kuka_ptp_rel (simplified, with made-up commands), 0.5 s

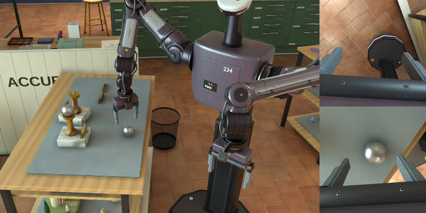R joints 3 127 -38 138 -42 4 -119, 259 -395 100, 0 0 -100, -90 43 0, 87. L joints 139 39 -132 104 -74 33 146, 480 230 270, 0 0 -100, 0 -100 0, 110. Torso joints 795. Base. Camera 1243 510 1031, -68 -49 -54, -59 80 2

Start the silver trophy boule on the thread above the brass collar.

R: PTP_REL {A1 -2.34, A2 -2.47, A3 1.68, A4 0.55, A5 -0.73, A6 -3.03, A7 1.10}
